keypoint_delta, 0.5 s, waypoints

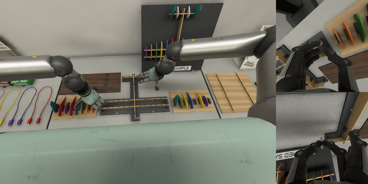R 88 595 395, -17 93 32, -98 -14 -10, 0, tips 0 -9 144, 23 78 145, 0 7 146, -23 86 142. L -240 604 216, 11 99 -8, -82 14 56, 11, tips 0 15 145, 23 -14 147, 0 -14 146, -23 -14 146. Base. Camera 682, 0 90 45, 100 0 0

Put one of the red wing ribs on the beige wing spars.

R415513541500501501500501501t500515493i500500500m500476487r500502499 L396500494506499501506500522t500500500i500501500m500501500r500501500 B500500500
